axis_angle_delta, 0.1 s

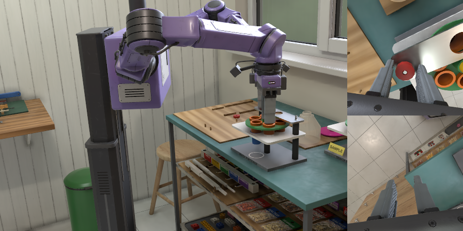R 455 -355 266, 0 -1 -100, -6 100 -1, 32. L 483 100 177, 0 0 -100, -13 -99 0, 41. Base. Camera 324 -1486 634, -11 95 -30, 99 10 -7

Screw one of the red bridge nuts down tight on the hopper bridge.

right position: 0.0 0.0 0.0
left position: 0.0 0.0 0.0; rotation: 0.01 -0.01 1.00 34.5
base: 0.0 0.0 0.0
